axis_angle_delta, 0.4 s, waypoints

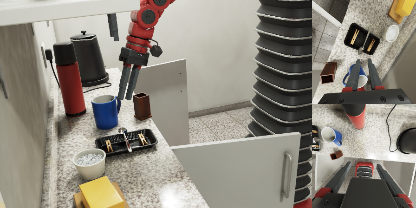R 686 71 257, 0 0 -100, 0 -100 0, 80. L 718 384 136, 36 7 -93, 78 52 34, 22. Camera 844 1270 472, -22 -90 -38, -96 27 -8

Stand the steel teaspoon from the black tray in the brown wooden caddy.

right position: 0.0 0.0 0.0
left position: -1.1 7.7 -6.3; rotation: 0.45 -0.42 -0.79 27.1
